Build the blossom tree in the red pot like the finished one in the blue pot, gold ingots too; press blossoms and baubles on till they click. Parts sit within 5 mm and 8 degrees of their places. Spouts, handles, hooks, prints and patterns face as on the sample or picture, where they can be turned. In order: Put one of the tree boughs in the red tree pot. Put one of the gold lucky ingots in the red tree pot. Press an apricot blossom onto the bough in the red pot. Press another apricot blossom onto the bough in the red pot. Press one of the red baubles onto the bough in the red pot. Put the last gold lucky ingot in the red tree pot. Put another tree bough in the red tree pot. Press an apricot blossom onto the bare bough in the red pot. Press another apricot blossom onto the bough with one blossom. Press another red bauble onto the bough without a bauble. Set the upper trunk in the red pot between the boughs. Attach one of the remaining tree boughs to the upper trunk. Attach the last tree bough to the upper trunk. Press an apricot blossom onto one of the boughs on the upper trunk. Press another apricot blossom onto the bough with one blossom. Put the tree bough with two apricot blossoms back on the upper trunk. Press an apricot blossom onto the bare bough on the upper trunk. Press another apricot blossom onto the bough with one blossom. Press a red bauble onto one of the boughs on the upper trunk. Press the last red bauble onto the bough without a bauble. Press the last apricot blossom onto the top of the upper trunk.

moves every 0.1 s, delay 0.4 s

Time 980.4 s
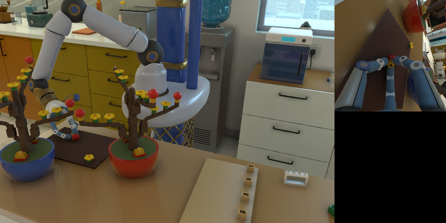C525 R415639500562555444462459417014t500487646i515508646m488508646e414535552

hold
Ri494498498
Ri493497498
Ri493497497
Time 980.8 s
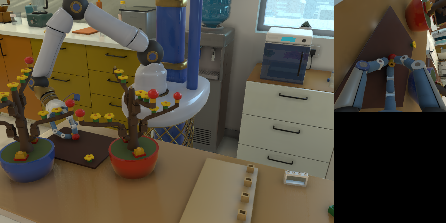C525 R414639500560559446464460416016t500486646i517509647m487508646e416533551

Ri492496497
hold
R499501500i492496497
R498501501i491496496
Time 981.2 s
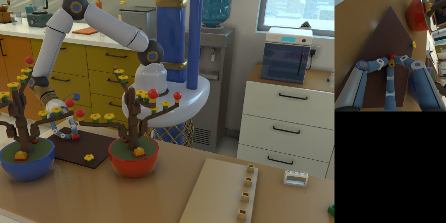C525 R414639500560559446464460416015t500486646i516509647m487508646e416533551

R498502502i491496496
R498502502
R497502502i491495496
R497502503i490495496
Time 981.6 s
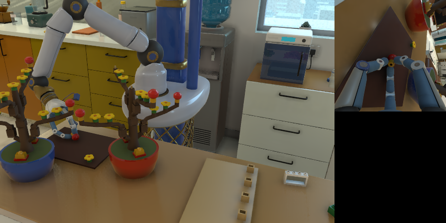C525 R414639500560559446464460416015t500486646i515509647m487508646e416533551

R498502503
R498501502i493497497
Ri496498498
Ri499499499
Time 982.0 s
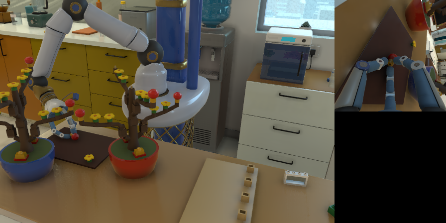C525 R413639501561558446464460416015t500486646i515508646m486508646e415533551

Ri501500500m502499500
Ri501501501
Ri502502501m502499499
Ri503502502m501500499
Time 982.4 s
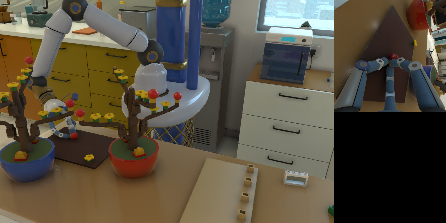C525 R412640502560559446464460416010t500486646i507505643m486508646e415534552

Ri504502502
Rt500499500i504502502m499501500
hold
hold
